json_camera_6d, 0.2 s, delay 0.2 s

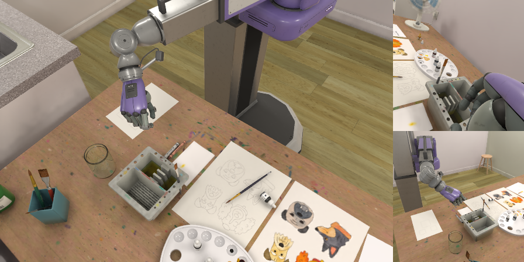R -126 -21 833, 29 65 70, -4 74 -67, 7, tips 17 29 104, 18 66 105, 6 36 87, -9 32 78, -18 32 70. Camera 828, -3 -58 -81
{"arm": {"position": [-0.126, -0.021, 0.833], "rotation": [0.955, -0.172, -0.241, -0.037, 0.738, -0.674], "gripper": 0.007, "thumb": [0.017, 0.029, 0.104], "index": [0.018, 0.066, 0.105], "middle": [0.006, 0.036, 0.087], "ring": [-0.009, 0.032, 0.078], "little": [-0.018, 0.032, 0.070]}}

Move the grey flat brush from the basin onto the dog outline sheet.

{"arm": {"position": [-0.104, 0.031, 0.812], "rotation": [0.852, -0.090, -0.515, -0.302, 0.720, -0.625], "gripper": 0.008, "thumb": [0.017, 0.029, 0.104], "index": [0.018, 0.066, 0.105], "middle": [0.006, 0.037, 0.087], "ring": [-0.009, 0.032, 0.078], "little": [-0.018, 0.032, 0.071]}}
